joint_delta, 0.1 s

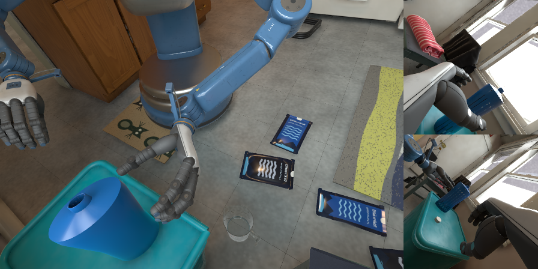R joints 30 73 -50 118 -2 -18 57, 738 -332 580, 64 10 -76, 62 52 59, 65, tips 22 23 176, 30 109 178, 5 109 178, -18 110 172, -39 113 155. L joints 59 29 -88 84 -45 -53 -157, 937 19 604, 69 -73 6, -72 -69 -6, 123, tips 21 6 177, 30 -138 178, 6 -138 178, -18 -139 172, -40 -139 150. Torso joints 15. Camera 1134 203 1009, -62 -9 -78, 3 99 -14

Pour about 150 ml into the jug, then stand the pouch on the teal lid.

R501500499500501499499501t500500500i500501500m500500500l500500500 L496554501569496492496499t500500500i500501500m500500500r500500500l500499500
